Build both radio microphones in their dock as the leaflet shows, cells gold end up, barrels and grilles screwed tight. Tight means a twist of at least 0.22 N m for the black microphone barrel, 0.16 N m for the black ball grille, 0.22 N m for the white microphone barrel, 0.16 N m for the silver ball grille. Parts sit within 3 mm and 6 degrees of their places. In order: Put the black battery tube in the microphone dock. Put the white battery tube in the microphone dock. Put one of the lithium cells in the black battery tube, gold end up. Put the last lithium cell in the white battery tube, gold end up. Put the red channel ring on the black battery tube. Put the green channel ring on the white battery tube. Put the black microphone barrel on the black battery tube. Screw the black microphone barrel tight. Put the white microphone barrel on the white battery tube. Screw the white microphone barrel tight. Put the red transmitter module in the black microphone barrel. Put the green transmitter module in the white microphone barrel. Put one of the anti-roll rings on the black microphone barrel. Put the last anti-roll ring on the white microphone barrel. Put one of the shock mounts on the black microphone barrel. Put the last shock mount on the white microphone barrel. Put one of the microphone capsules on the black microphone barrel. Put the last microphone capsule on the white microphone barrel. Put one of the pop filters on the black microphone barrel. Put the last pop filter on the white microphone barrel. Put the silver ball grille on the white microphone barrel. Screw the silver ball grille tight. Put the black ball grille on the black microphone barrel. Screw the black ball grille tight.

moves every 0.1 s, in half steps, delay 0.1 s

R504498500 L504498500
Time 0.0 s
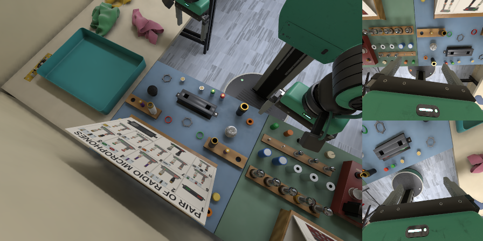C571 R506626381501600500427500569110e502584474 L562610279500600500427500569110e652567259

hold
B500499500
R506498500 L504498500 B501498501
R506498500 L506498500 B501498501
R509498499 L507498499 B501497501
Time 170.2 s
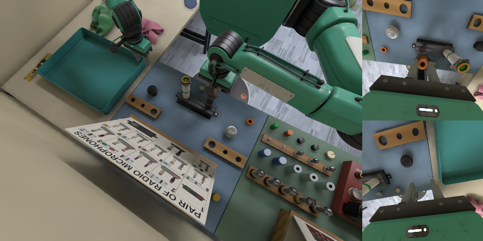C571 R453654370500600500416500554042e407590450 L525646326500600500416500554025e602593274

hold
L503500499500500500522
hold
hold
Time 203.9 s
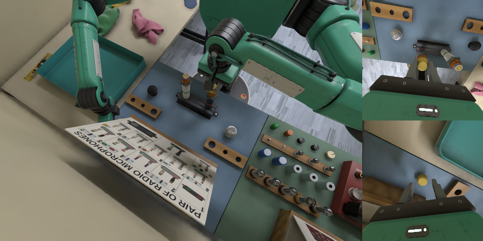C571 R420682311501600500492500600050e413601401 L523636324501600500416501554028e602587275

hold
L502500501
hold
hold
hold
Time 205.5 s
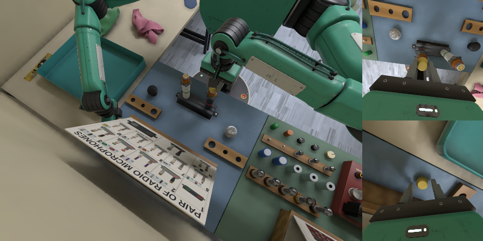C571 R421689311501600500492500600044e414604399 L525638325496600496416499554028e603587275

R502506501500500500497 L503506503
L502508501
R502498501500500500497 L502510501
L502514501
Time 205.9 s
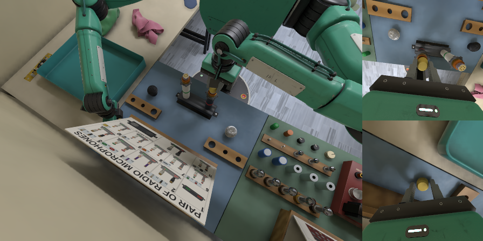C571 R420690311501600500492500600038e414605399 L525640326495600496416498554029e604588275

R502498501500500500497 L504516502
L502512501
R502498501500500500497 L502506501
hold
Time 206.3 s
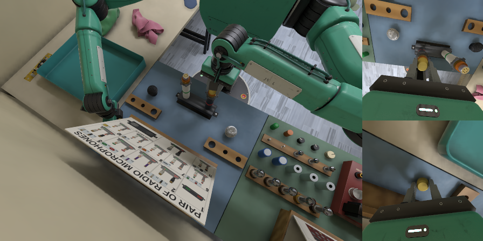C571 R420690310501600500492500600032e414605399 L525643325495600496416498554029e604590275

R501496503500500500497 L501500503
L501500503500500500509
R502498501 L502500501500500500509
R502498501500500500496 L502500501500500500509
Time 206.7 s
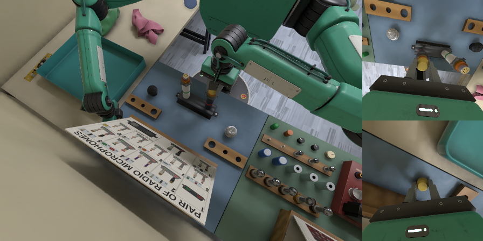C571 R420690311501600500492500600030e414605399 L525643326495600496416498554030e604590275

R502498501500500500509 L502500501500500500509
R502498501497500501497
R502498501499500502496 L501500503499500502509
R501498503500500500509 Le502496501
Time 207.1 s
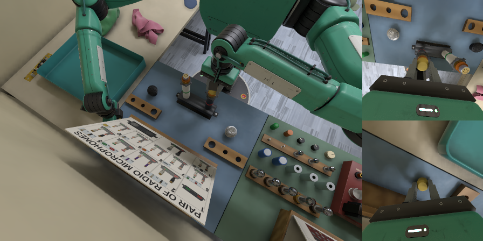C571 R421690311500600500492500600028e414605399 L525643326495600496416498554031e604590275

R502498501 L502500501500500500509
R502498501500500500497
R502496501 L502500501500500500516
R503484503
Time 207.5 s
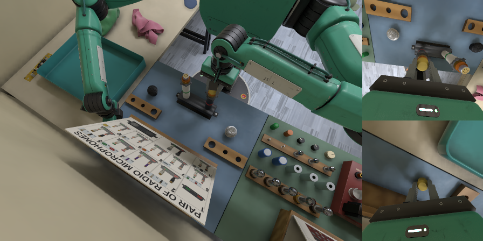C571 R420690310501600500492500600027e414605399 L525643326495600496416498554047e604589275

R505470509500500500496
R515456526500500500509
R526448546e487464536
R536446563502500501497
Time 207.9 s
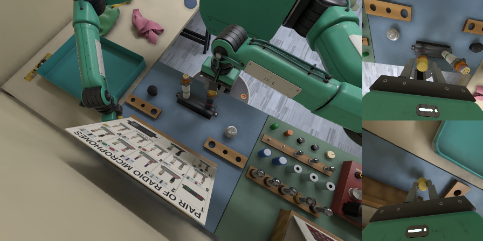C571 R423682316500600500491501600026e412599405 L525643325495600496416498554047e604589275

R547444570502500501509 L501496503
R559444566500500500509 L502482501
R569444553 L503468499
R579444540503498499500 L509454495
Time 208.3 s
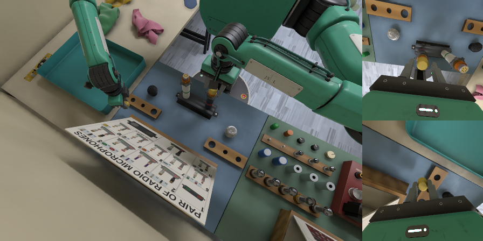C571 R437669330500600499491501600026e409593416 L525639325495600496416498554047e604587275

R583446529503494499500 L517450485
R583450520500482500500 L533466462503500499500
R579454514500470500500e510472482 L550490443503500499523
R577454508503466499509 L559512432501500498500
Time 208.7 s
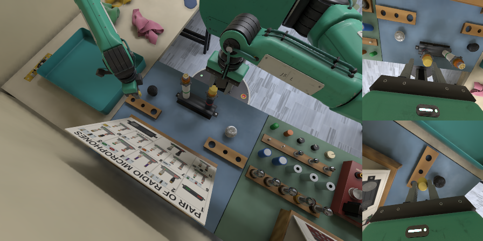C571 R451660334499600499479501598027e410587416 L531633318496600497416498554059e615586275

R577454508503464499500 L563528429501500498500
R577458508500464500500 L559544432502500496500
R575458508500466500500 L553556440e574536510
R574458510501466498500 L543570451501500498500e559538510
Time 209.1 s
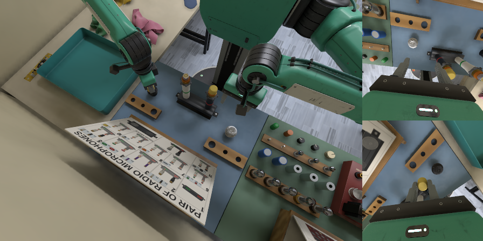C571 R468650336499600500454500589027e413582410 L543642303497600498416499554070e633594276

R574456510501464498500 L534582460501500498500e544544508
R574456510500464500500 L524592473501500498500e528544505
R576458510500466500500 L516592483501500498500
R576460510500466500509 L509580493501500498500
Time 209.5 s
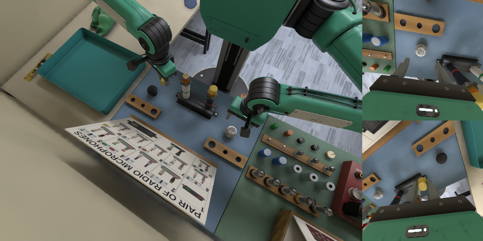C571 R484641338499600500432500574027e417576402 L549661296499600500416499554070e641603278

R574464510501466498500e528474460 L503564499
R562472509501472498500 L501546503
R546482509500480500500 L501530503
R530492506500486500500 L499516502
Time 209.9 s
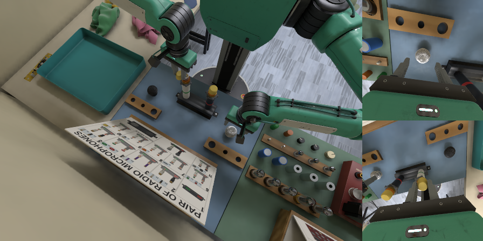C571 R497635339500600500418500558027e423571395 L550673296499600500416499554070e641609278

R516500504500492500500 L499506502501500498500
R507502503501496498500
R503502503
hold
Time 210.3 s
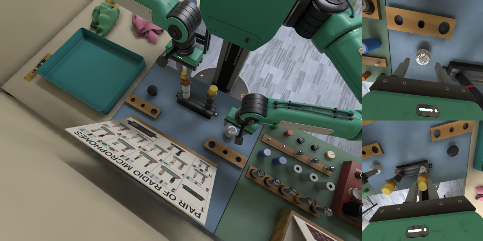C571 R499636340500600501416500554027e424572393 L549674296500600500416500554070e640609278

hold
hold
L499500502
hold
R497500503
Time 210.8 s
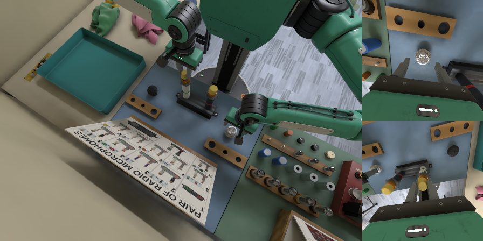C571 R499636340500600501416500554027e424572393 L549674296500600500416500554070e640609278

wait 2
R501498503
hold
L501500503
R505502509 L500518504
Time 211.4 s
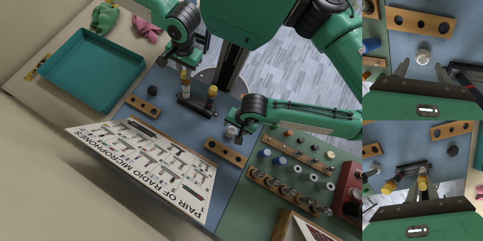C571 R499636340500600500416500554027e423572393 L549674296500600500416500554070e640609278

R509508515 L498538504
R508510512 L499548502
R505508509 L499546502
R504508506 L501534503
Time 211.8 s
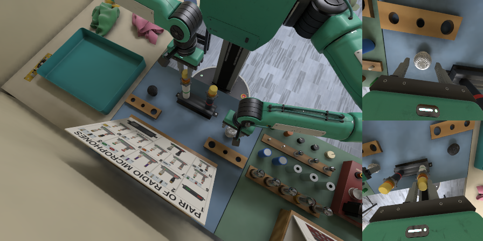C571 R500638342500600500416500554027e423572393 L549683296500600500416500554070e639614278

R500506504 L501522503e496502498
R498504504 L501512503e496498498
L499504502e498502499
R501500503
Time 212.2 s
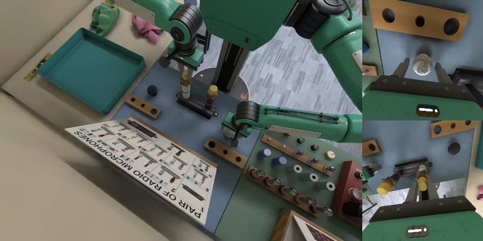C571 R500639342500600500416500554027e423573393 L549687296500600500416500554070e639614278

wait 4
L499498502
hold
L498498504
hold
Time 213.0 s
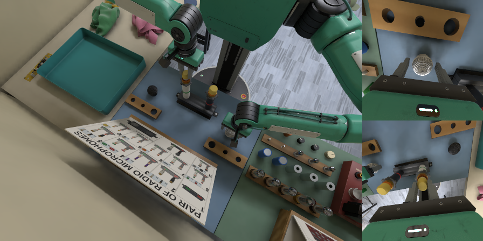C571 R500639342500600501416500554027e423573393 L549687296500600500416500554070e639615278

L499498502
hold
R499500502499500502510 L499498502500500500460
R499500502499500502507 L501498503500500500460
L501498503500500500460
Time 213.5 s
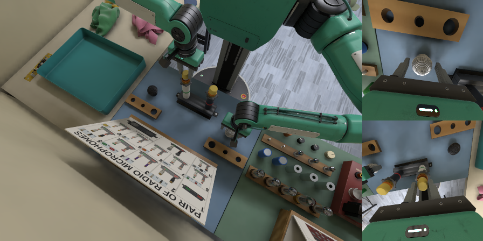C571 R500639342500600500416499554034e423573393 L549687296500600500416500554051e639615278

L501498503499500502460
L499498502497500501490
L499498502498500499490
L499498502500500500490
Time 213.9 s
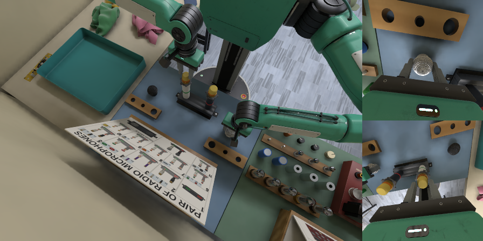C571 R500639342499600500416499554034e423573393 L549687296500600500416500554050e639615278

hold
R501500503
R501504503
R501506503498500499513 L501496503
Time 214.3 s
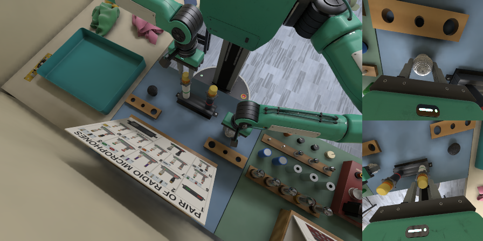C571 R500640342500600500416499554034e423573392 L549687296499600500416500554050e639615278

L501484503500498500500
R498500504500500500500 L499464502500494500500
L499440502500488500500
L499420502500482500500
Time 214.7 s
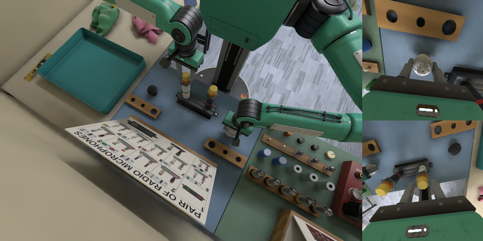C571 R500640342500600500416500554047e423574393 L549680296499600500414499550050e640612278

L501406503500478500500
R501496503e501502498 L500398504501476498500e498452499
R501484503e501492503 L495394507501476498500
R497470503e501486509 L489394511500476500500
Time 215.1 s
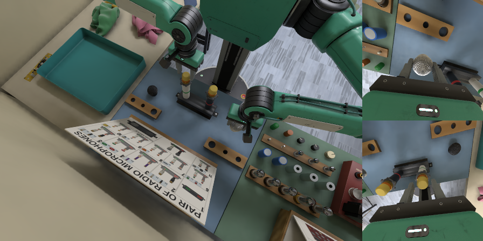C571 R500639342500600500416500554047e423573393 L549659297500600500406500535050e640602278

R485464509e493488521 L481400520500476500500
R470466515500500500523e483494536 L468406530500474500500
R442482523e467508558 L452416543500474500500
R421502532e457522575 L440430555500476500500
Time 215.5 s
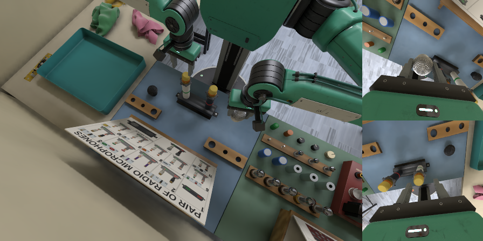C571 R494633344500600500416500554070e420571401 L542639302499600500401499516050e631592276

R411518536e457532582 L431446562500476500500
R408526537e460538585 L426460567500476500500
R411532536e464540585 L426470568500476500500
R414534535e470544583 L426474568500476500500
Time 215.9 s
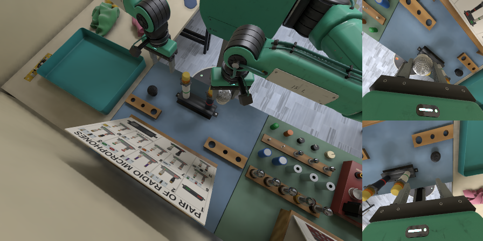C571 R474639352500600500416500554070e411579420 L527630316500600499400500498050e610583276

R416536534e477538579 L424476568501474503500
R416538534 L424478568501474503500
R416536534 L425486570500476500500
R419538533 L426496567500478500500
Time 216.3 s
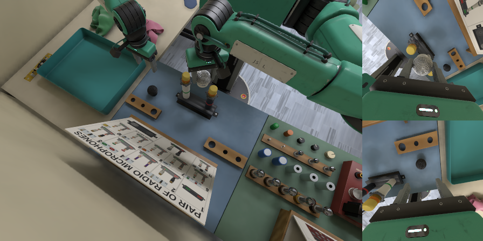C571 R456647359500600500416500554070e407588438 L510625331501600500402501479050e587576280

R433536526 L443508552499480502500
R453530519 L464518535499486502500
R476520510 L484522517501490503500
R492512503499498502500 L495520507501494503500
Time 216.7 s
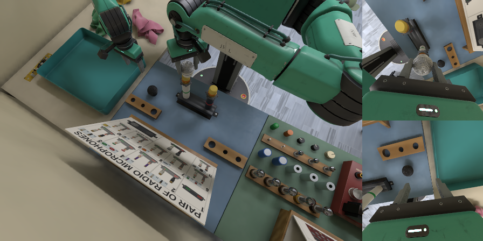C571 R444654363500600499416500554070e406593447 L500629339500600500405500468050e575576284

R499506502 L502514501
L501508503500498500500
hold
R502498501
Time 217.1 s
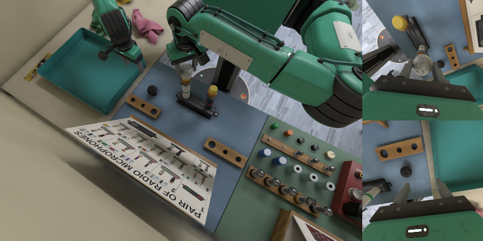C571 R444655363500600499416500554070e406594448 L500631339500600500406500466050e575577284

L504498500
hold
hold
R502498501
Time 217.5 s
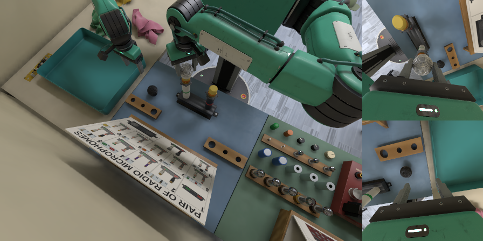C571 R444655363500600499416500554070e406594448 L500631339500600500406500466050e575577284

R503498499 L504498500
hold
hold
R504496500
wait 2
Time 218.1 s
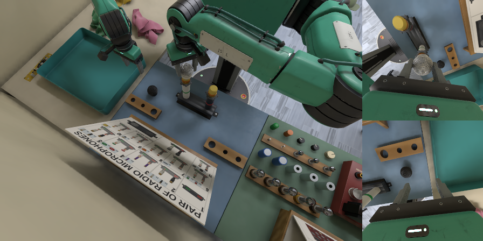C571 R444655362500600499416500554070e406594448 L500631339500600500406500466050e575577284

L501502507
L501506513
L498510514
L500510511
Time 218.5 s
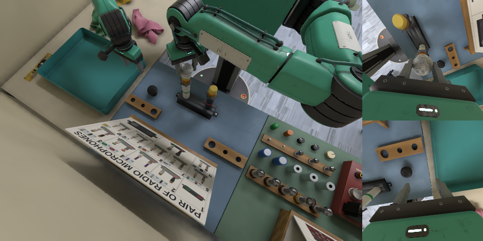C571 R444655362500600499416500554070e406594448 L500632341500600500406500466050e573577285

L502514505
L504518500
L503522499e499508497
L503522499
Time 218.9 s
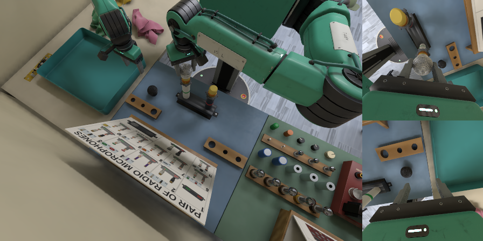C571 R444655362500600499416500554070e406594448 L499636342500600500406500466050e573579284

L502522501
L504522502
L504516502
L502510501
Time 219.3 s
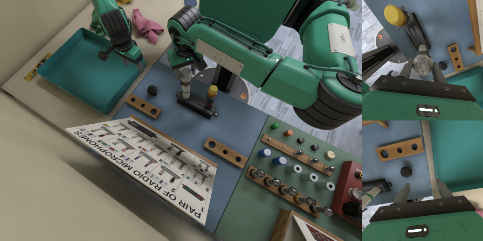C571 R444655362500600499416500554070e406594448 L499641342500600500406500466050e572581284

L502506501
L502506501
L504508502
L504508500
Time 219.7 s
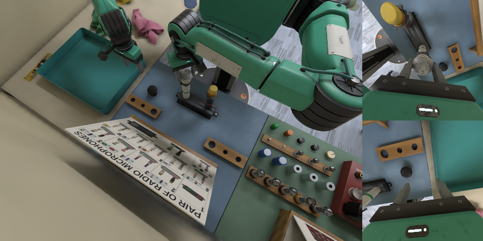C571 R444655362500600499416500554070e406594448 L499643342500600500406500466050e572582284

hold
hold
L502502501
hold
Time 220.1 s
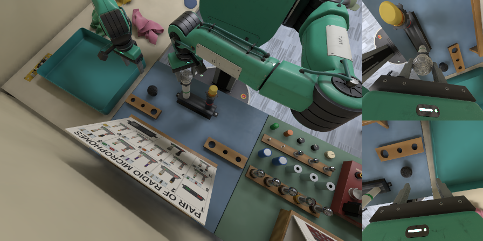C571 R444655363500600499416500554070e406594448 L499644342500600500406500466050e572583284

L502502501500508500500
L503502499500546500500
L504502500500588500500
L504502502500608500500e497522497
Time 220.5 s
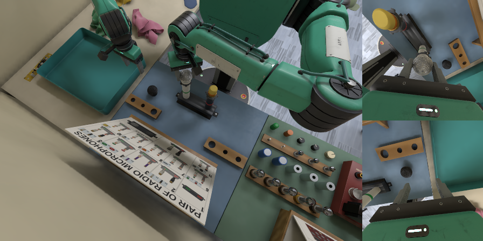C571 R444655362500600499416500554070e406594448 L499644342500600500400500509050e572585283

L502502501500612500500
L502502501498612499500
L502502501500612500500
L504502502500614500500e499518497
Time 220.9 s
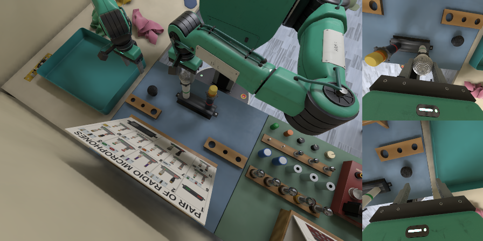C571 R444655363500600499416500554070e406594448 L499644342500600500431500572050e571589283

L504502500500614500500
L504502500500612500500
L502502501498612499500
L502502501498612499500
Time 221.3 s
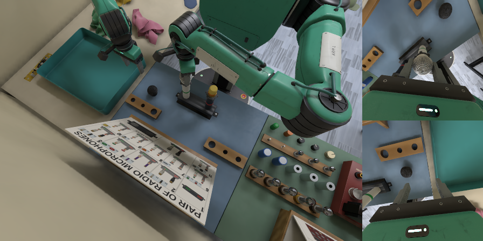C571 R444655362500600499416500554070e406594448 L499644342499600500507500600050e571593282

L502502501498612499500e496514500
L503502499498614499500
L503502499498614499500
L503502499498612499500
